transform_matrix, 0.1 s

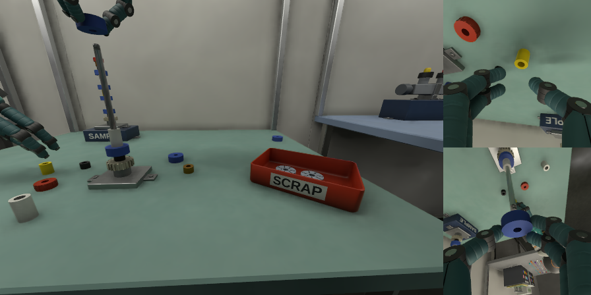R 526 66 280, 17 44 -88, -84 52 10, 29, tips 0 -25 145, 12 24 147, -12 19 146. L 612 230 57, 24 -44 -86, 68 72 -18, 29, tips 0 24 146, 12 -22 147, -12 -22 146. Base. Head -19 18. Camera 182 -30 162, 90 -31 -30, -32 -95 0
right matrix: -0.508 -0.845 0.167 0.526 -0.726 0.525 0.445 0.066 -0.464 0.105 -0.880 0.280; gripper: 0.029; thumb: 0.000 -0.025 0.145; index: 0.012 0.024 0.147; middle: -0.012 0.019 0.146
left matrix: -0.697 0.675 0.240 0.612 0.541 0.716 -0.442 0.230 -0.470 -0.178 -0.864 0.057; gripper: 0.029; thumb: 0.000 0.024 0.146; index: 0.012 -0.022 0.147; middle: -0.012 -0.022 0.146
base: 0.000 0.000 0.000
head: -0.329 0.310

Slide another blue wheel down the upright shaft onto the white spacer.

right matrix: -0.510 -0.844 0.164 0.526 -0.719 0.523 0.458 0.065 -0.473 0.116 -0.874 0.271; gripper: 0.015; thumb: 0.000 -0.022 0.144; index: 0.012 0.019 0.146
left matrix: -0.698 0.675 0.240 0.612 0.541 0.716 -0.442 0.231 -0.470 -0.178 -0.865 0.051; index: 0.012 -0.022 0.146; middle: -0.012 -0.023 0.146
head: -0.326 0.309
